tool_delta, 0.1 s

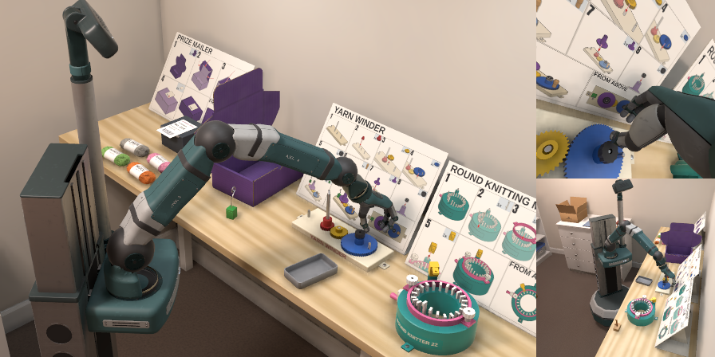R 295 1242 1778, -1 100 0, 95 0 31, 33, tips 19 26 124, 21 74 125, 4 74 125. Base. Camera 1313, 0 52 85, 100 0 0

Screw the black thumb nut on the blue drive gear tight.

R494490490498496495503t496497501i500500500 B500500500
